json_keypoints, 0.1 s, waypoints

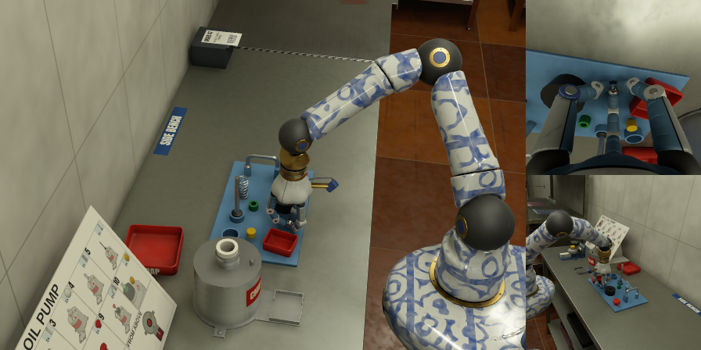R 458 -109 26, 0 0 -100, 37 93 1, 13, tips 0 -14 145, 12 7 145, -13 7 146. Base. Camera 374 1039 1159, 10 -75 -65, -99 -15 2
{"arm": {"points": [457.2, -109.2, 146.0, 451.6, -124.0, 25.9, 463.7, -93.4, 26.1], "thumb": [0.0, -14.4, 145.2], "index": [12.4, 6.9, 145.4], "middle": [-12.9, 7.2, 145.5]}, "base": [0.0, 0.0, 0.000]}

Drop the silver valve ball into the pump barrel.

{"arm": {"points": [458.3, -108.7, 146.6, 454.2, -117.2, 26.6, 461.5, -98.6, 26.7], "thumb": [0.0, -6.8, 141.3], "index": [0.6, 0.1, 138.6], "middle": [-1.4, 1.0, 139.2]}, "base": [0.9, 0.7, 0.000]}
